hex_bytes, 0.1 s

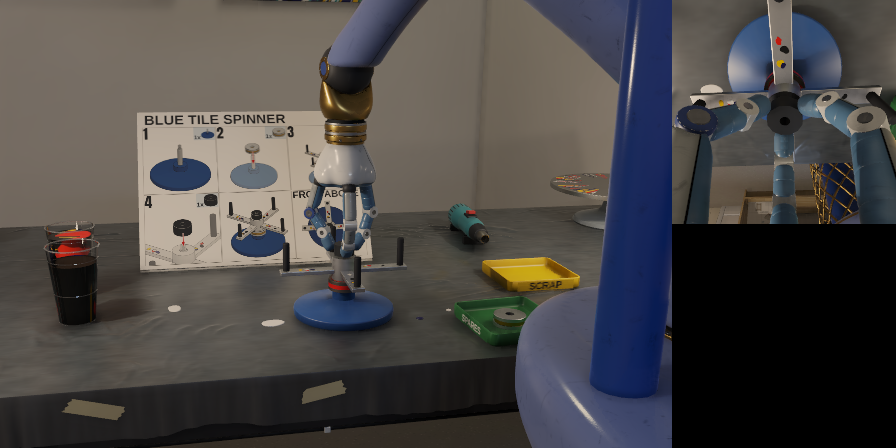R 14 285 1025, 0 100 1, 93 1 -36, 28, tips 0 -21 147, 19 11 147, -19 11 147. Base. Camera 395, 0 24 97, 100 -1 0

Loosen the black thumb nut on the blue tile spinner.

800800800800800800EB480080F80082C8227F67D48157F6800800800
